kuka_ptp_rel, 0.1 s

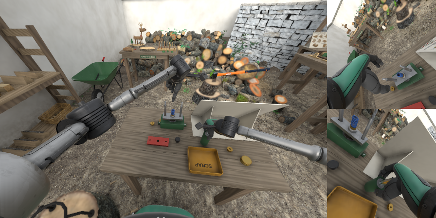R joints 60 59 -84 113 -150 63 -111, 479 -204 101, 1 -5 -100, 100 -2 1, 37, tips 16 21 124, 25 73 125, 7 74 125, -10 43 56, -22 42 50. L joints 71 7 -61 71 27 -90 46, 606 -4 262, -1 16 -99, -100 2 2, 67, tips 15 -6 124, 24 -88 126, 7 -88 126, -10 -40 66, -22 -39 59. Torso joints 346. Base. Head 5 40. Camera 102 6 610, 74 7 -67, 9 -100 0

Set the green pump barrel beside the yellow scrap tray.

R: PTP_REL {A1 -0.01, A2 0.03, A3 0.00, A4 -0.01, A5 0.01, A6 -0.05, A7 -0.01}
R: GRIP(22.1)
L: PTP_REL {A1 -0.35, A2 -0.10, A3 -0.19, A4 -0.42, A5 -0.27, A6 0.59, A7 0.08}
L: GRIP(67.2)
